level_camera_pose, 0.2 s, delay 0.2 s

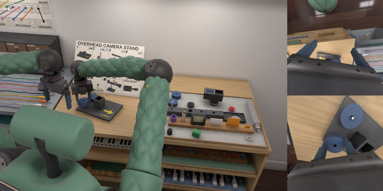R -313 913 1179, 1 100 -1, 94 0 33, 51. L -362 729 935, 0 100 0, -89 0 45, 110. Base. Camera 966, 1 59 81, 100 -2 0
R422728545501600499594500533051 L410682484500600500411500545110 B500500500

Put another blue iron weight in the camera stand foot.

R422730545501600499594500533042
